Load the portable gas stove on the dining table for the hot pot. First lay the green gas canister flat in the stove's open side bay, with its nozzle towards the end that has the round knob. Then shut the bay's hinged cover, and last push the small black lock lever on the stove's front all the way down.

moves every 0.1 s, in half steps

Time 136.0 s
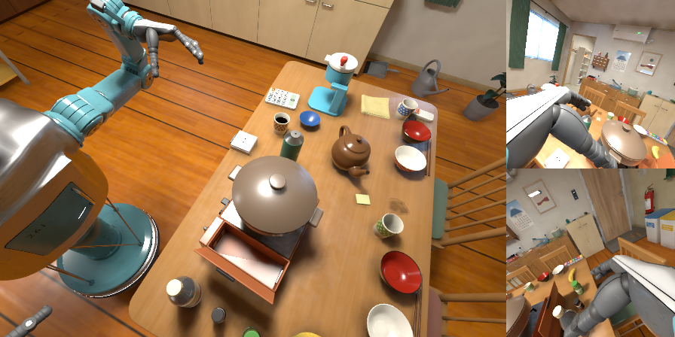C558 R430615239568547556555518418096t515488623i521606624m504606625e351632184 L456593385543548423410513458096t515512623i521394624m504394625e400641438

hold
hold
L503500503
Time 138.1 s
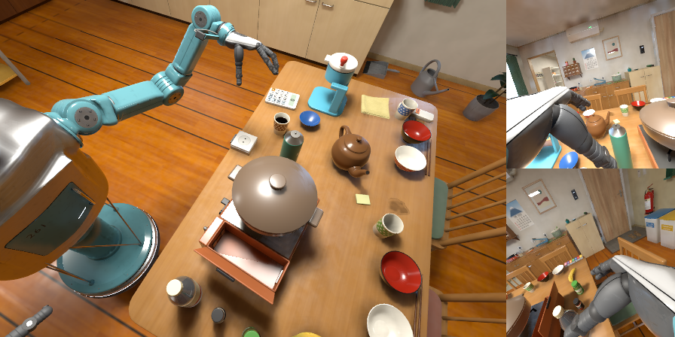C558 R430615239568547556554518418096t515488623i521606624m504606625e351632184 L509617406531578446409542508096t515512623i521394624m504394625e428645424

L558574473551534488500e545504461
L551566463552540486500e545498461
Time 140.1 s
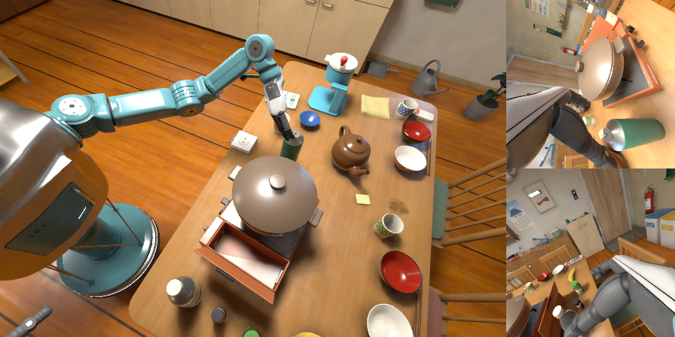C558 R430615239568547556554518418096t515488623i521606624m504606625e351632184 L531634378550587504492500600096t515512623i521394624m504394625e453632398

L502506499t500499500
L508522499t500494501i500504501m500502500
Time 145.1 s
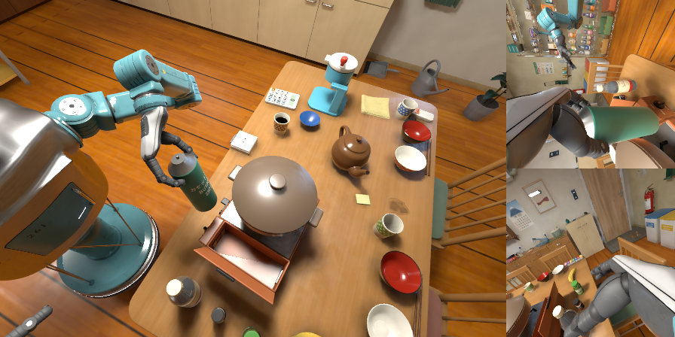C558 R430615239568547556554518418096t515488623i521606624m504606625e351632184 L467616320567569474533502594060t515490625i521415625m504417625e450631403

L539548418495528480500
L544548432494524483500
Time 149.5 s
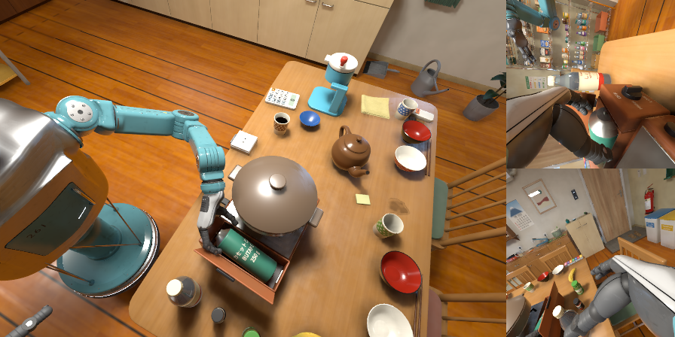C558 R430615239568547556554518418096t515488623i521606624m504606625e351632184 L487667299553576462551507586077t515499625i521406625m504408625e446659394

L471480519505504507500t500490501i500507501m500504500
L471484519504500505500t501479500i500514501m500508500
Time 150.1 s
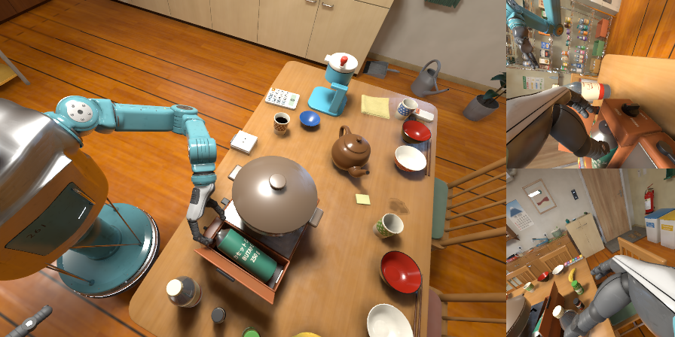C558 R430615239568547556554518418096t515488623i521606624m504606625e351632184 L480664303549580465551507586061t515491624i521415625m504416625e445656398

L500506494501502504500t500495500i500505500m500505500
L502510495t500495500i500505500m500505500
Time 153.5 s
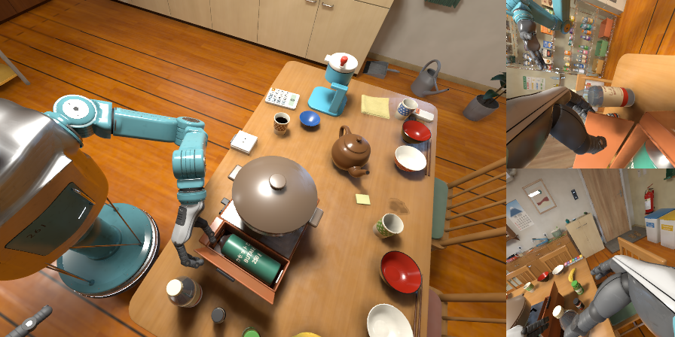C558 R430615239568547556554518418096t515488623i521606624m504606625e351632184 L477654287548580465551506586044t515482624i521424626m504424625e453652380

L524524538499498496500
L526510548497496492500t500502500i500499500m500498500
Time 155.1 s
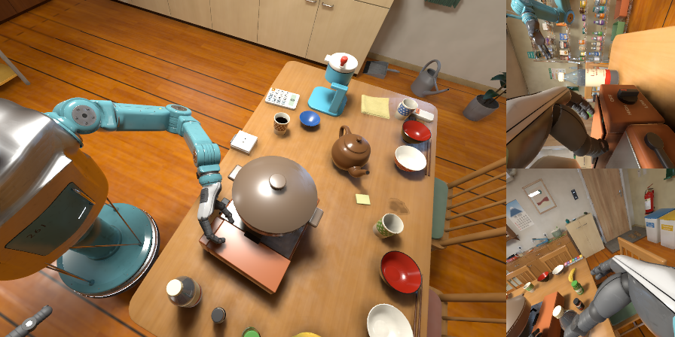C558 R430615239568547556554518418096t515488623i521606624m504606625e351632184 L487669304558567453541526588054t515488625i521419626m504419626e437663404

L506506511
L509502514
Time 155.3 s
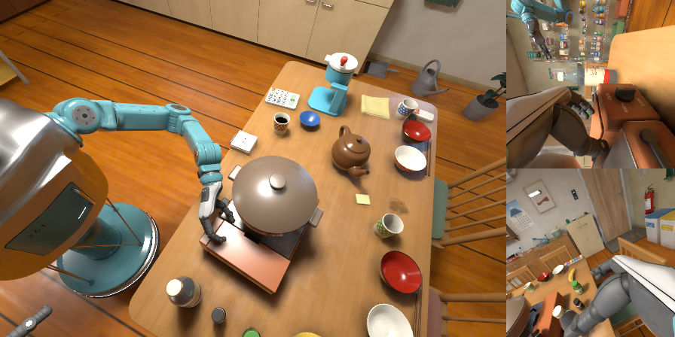C558 R430615239568547556554518418096t515488623i521606624m504606625e351632184 L488669305558567453541526588054t515488625i521419626m504419626e436663405

hold
L503500503
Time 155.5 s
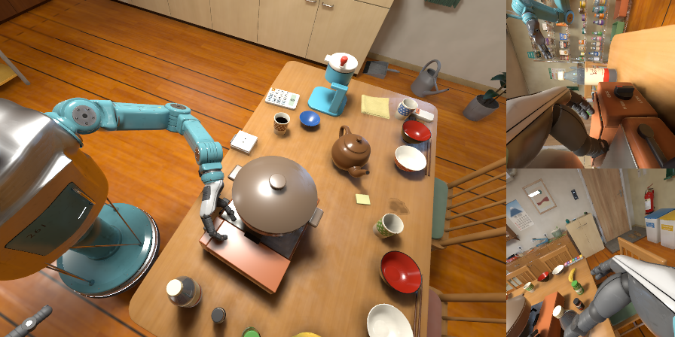C558 R430615239568547556554518418096t515488623i521606624m504606625e351632184 L488669306558567454541525588054t515488625i521419626m504419626e436663406

L500500500
hold
L499498503500502500500t500499500m500501500
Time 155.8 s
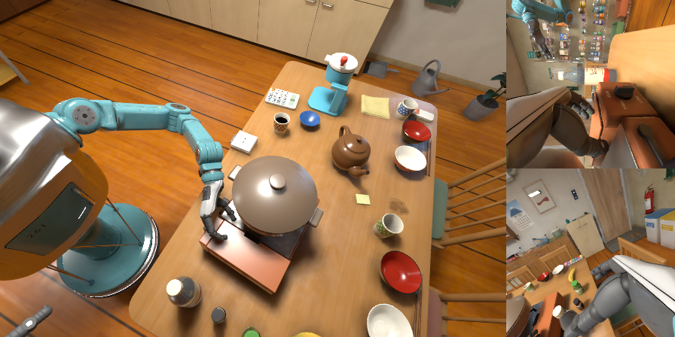C558 R430615239568547556554518418096t515488623i521606624m504606625e351632184 L488669306558567453541526588054t515488625i521419626m504419626e436663406

L489492512503506501500i500501500
L480486526505512502500t500497500i500503500m500503500
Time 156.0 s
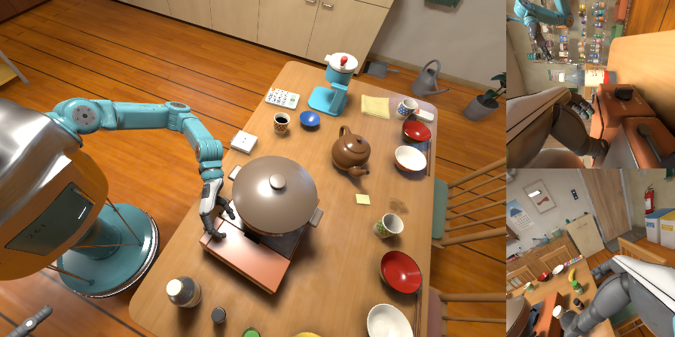C558 R430615239568547556554518418096t515488623i521606624m504606625e351632184 L487668308556568453543525587053t515487625i521420626m504420626e436662407

L472484542507518502500t500496500m500501500
L470488553511526502500t500488499i500507499m500504499
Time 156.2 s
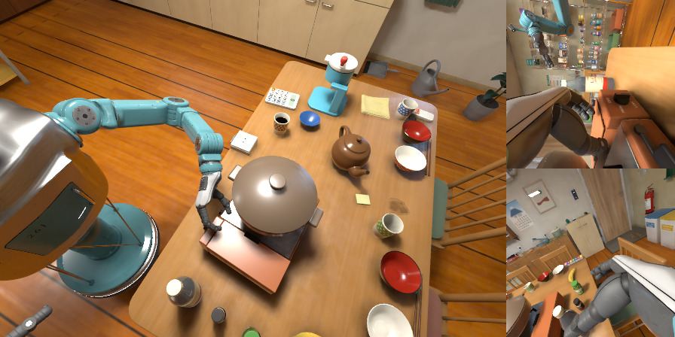C558 R430615239568547556555518418096t515488623i521606624m504606625e351632184 L485667311553569451548523585049t515486625i521421626m504421626e435659410

L476500557513530502500t500496500i500503500m500503500
L484510557511530502500t500494499i500506499m500504499
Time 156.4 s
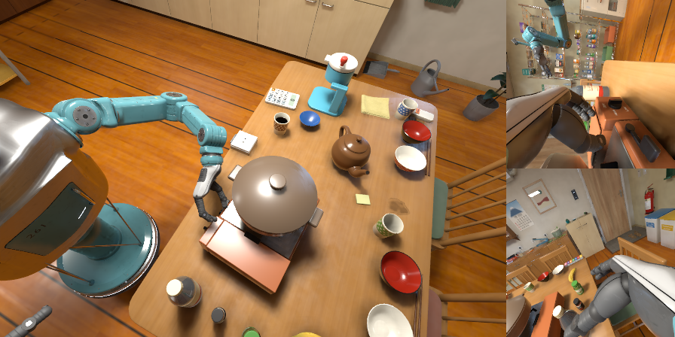C558 R430615239568547556555518418096t515488623i521606624m504606625e351632184 L481667317547572449557519580040t515479624i521425625m504423625e434656414

L490518555511528502500t500501500i500501500m500501500
L490524550511528502500t500498500i500502500m500501500
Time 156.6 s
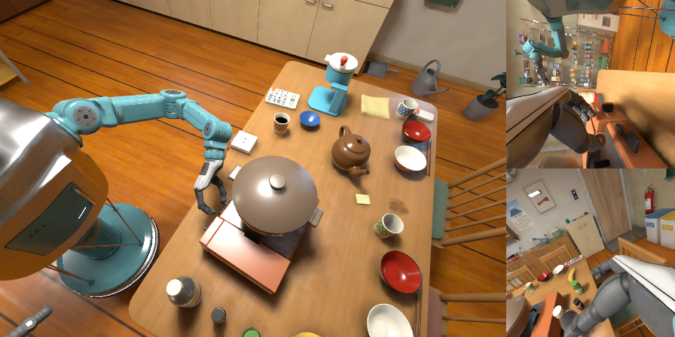C558 R430615239568547556555518418096t515488623i521606624m504606625e351632184 L480669325540575447567516573038t515479624i521427625m504425625e433655415

L494532536509522501500t500494499i500504499m500502500
L499540522506512500500t500501500i500501500m500500501
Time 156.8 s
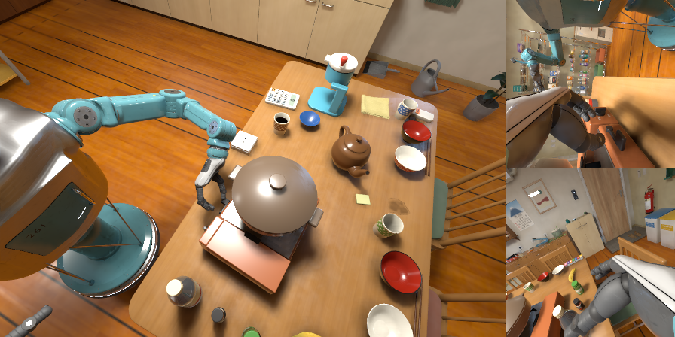C558 R430615239568547556554518418096t515488623i521606624m504606625e351632184 L479673328536576446572514568033t515476624i521429625m504426625e433655416

L501540508504506501500i500499500m500502500
L501536502
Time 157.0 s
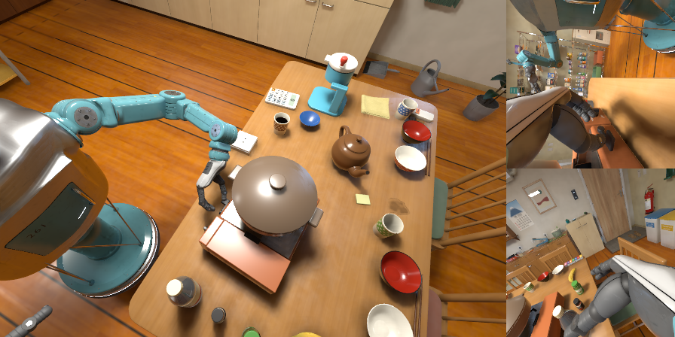C558 R430615239568547556554518418096t515488623i521606624m504606625e351632184 L479676329535577446573514567036t515478624i521428625m504425625e432656416

L499532498
L499530496
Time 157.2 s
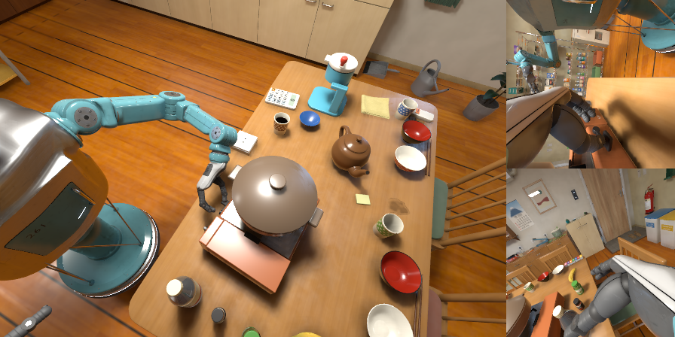C558 R430615239568547556555518418096t515488623i521606624m504606625e351632184 L479680328535577446573513567037t514479624i521427625m504427625e432657415

L498530494t501501501
L497526492t502501501
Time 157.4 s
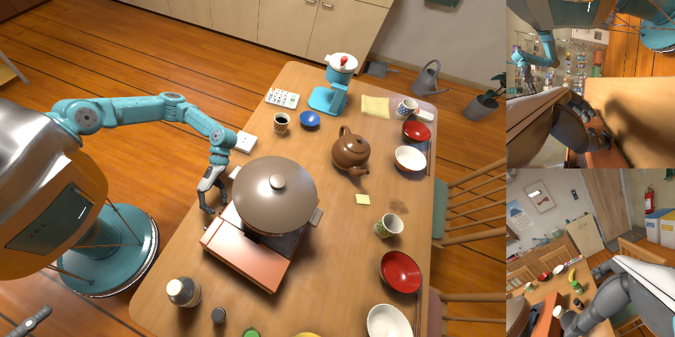C558 R430615239568547556554518418096t515488623i521606624m504606625e351632184 L479682328535577447573513567037t513480624i521427625m504427625e431658415

L497524492
L497524492e497504499
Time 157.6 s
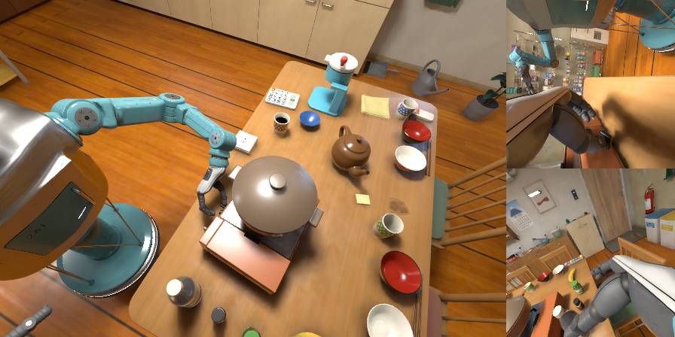C558 R430615239568547556554518418096t515488623i521606624m504606625e351632184 L478684327535577447573513567039t513481625i521427625m504427625e431659415

L498518494t503499500
Lt504499500
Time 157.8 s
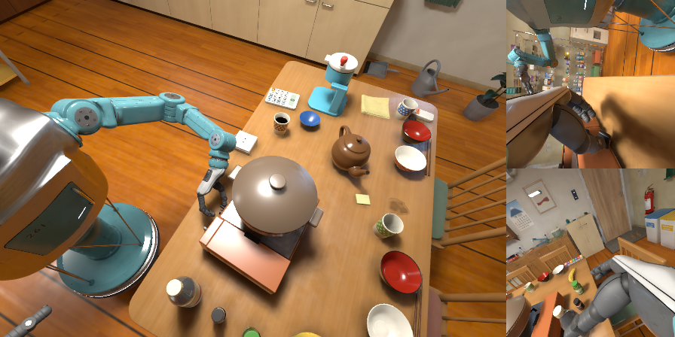C558 R430615239568547556555518418096t515488623i521606624m504606625e351632184 L478685327536577447573513567040t512482624i521427625m504427625e431659415

Lt505498500
Lt506497500
L497506499t506499500i500498500m500498500
L494492502t507499500
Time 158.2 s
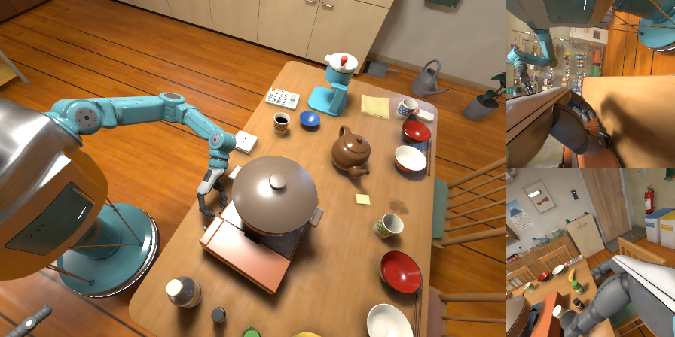C558 R430615239568547556554518418096t515488623i521606624m504606625e351632184 L478685327536577447573513567040t512482624i521427625m504427625e431659415

L492474507t507500500i500496500m500496500
L486450514501500502500t505503500i500495500m500495500
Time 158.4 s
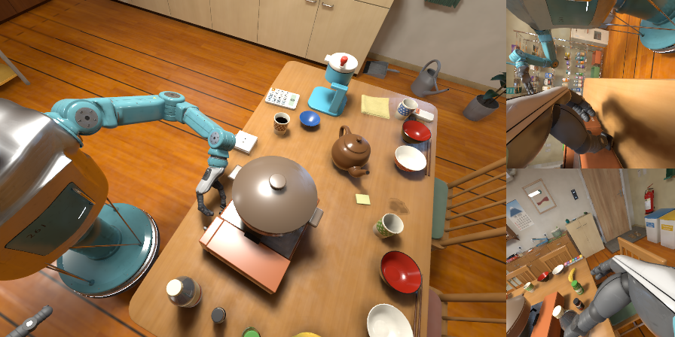C558 R430615239568547556554518418096t515488623i521606624m504606625e351632184 L477683328535577447573513567042t518482624i521425625m504425625e431657416

L478432523503500503500t499503500i500497500m500497500
L470422530506500504500t496507500i500494500m500495500
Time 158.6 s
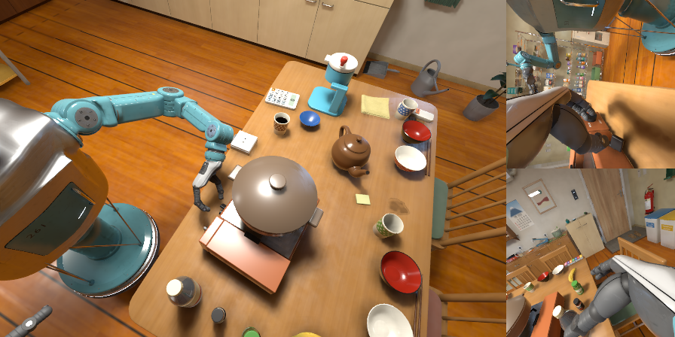C558 R430615239568547556554518418096t515488623i521606624m504606625e351632184 L476678329535578447573513567046t519483624i521422625m504422625e430653419

L466420535508502506500t496503500i500498500m500498500
L466424535511502507500t498507500i500494500m500494500
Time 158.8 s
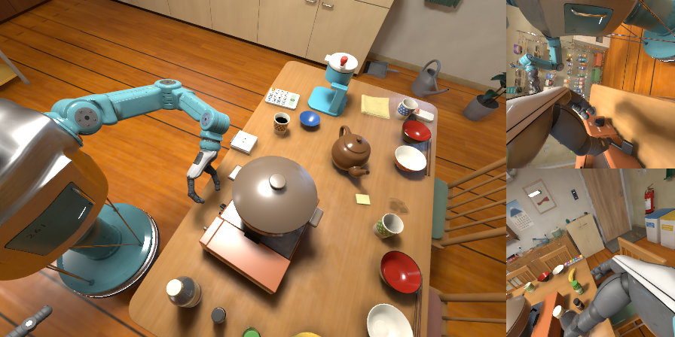C558 R430615239568547556555518418096t515488623i521606624m504606625e351632184 L472669333534579450572512568052t517486624i521420625m504420625e430647422

L469430532511502507500t499502500i500498500m500498500
L476448523508502504500t500505500i500495500m500495500e495458517
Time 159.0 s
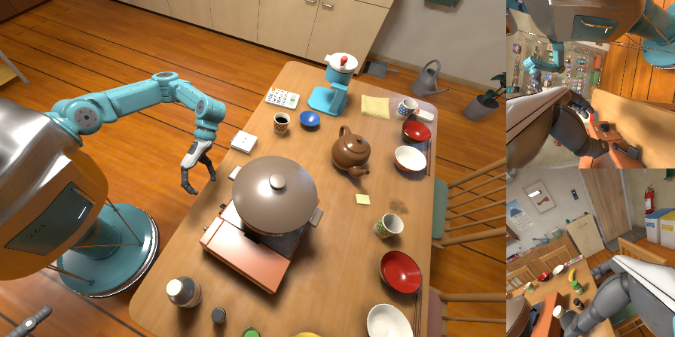C558 R430615239568547556555518418096t515488623i521606624m504606625e351632184 L469661337531582453573511568057t515489624i521417625m504417625e429642425

L484466516505502502500t500503500
L492482507
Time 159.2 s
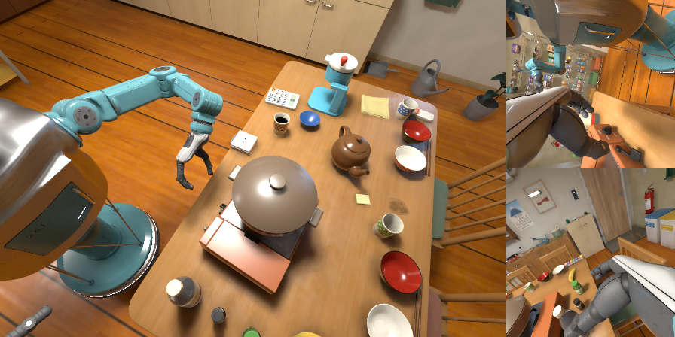C558 R430615239568547556555518418096t515488623i521606624m504606625e351632184 L466655340530584455573510568062t515492625i521415625m504415625e429638426

L499494503501500502500
L500500500
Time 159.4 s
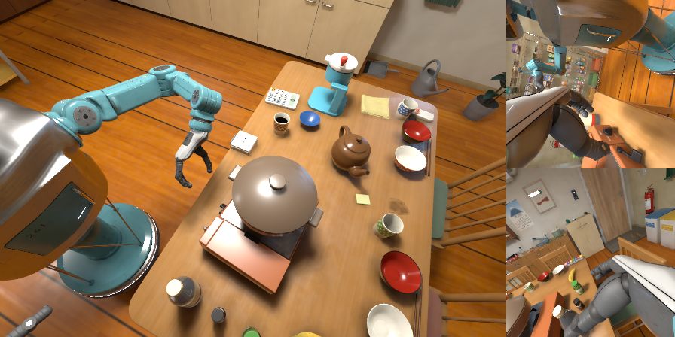C558 R430615239568547556554518418096t515488623i521606624m504606625e351632184 L466655340530584456573510568064t515492625i521414625m504414625e429638426

hold
hold
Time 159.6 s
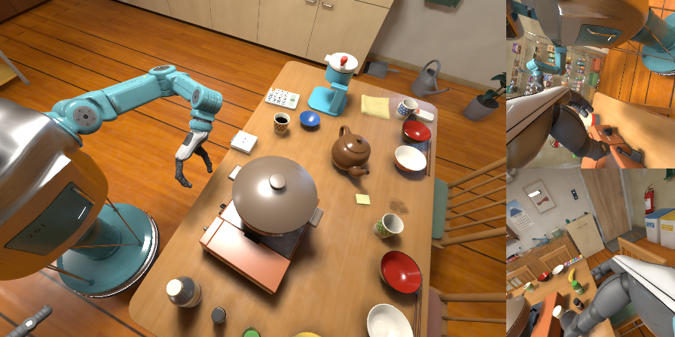C558 R430615239568547556554518418096t515488623i521606624m504606625e351632184 L466655340530585456573510568064t515492625i521414625m504414625e429638426

hold
hold
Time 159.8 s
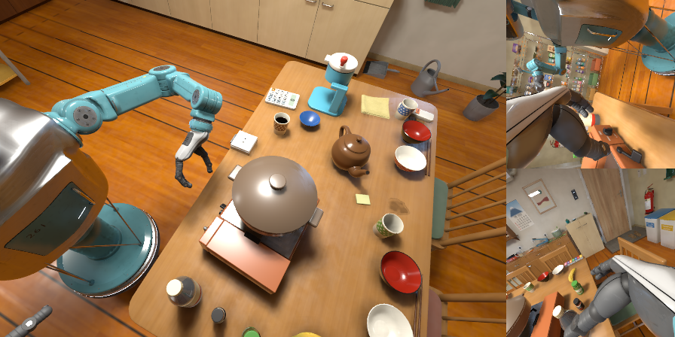C558 R430615239568547556554518418096t515488623i521606624m504606625e351632184 L466655340530585455573510568064t515492625i521414625m504414625e429638426

hold
hold
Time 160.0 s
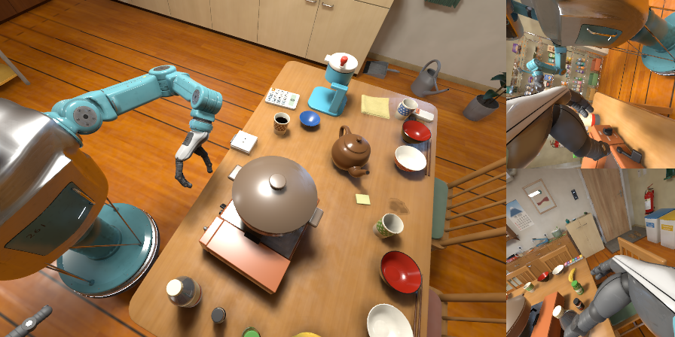C558 R430615239568547556554518418096t515488623i521606624m504606625e351632184 L466655340530584455573510568064t515492625i521414625m504414625e429638426

done
